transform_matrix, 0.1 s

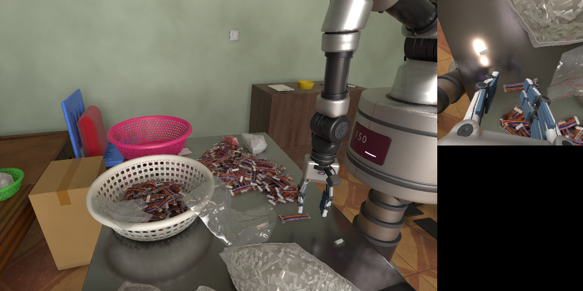R 354 66 830, 0 0 -100, 92 -40 0, 54. Camera 750 591 1311, -18 -88 -43, -98 19 1
matrix: 0.399 0.917 0.003 0.354 0.917 -0.399 0.004 0.066 0.005 0.001 -1.000 0.830; gripper: 0.054

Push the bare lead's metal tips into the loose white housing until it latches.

matrix: 0.663 0.749 0.004 0.362 0.749 -0.663 0.003 0.056 0.005 0.001 -1.000 0.831
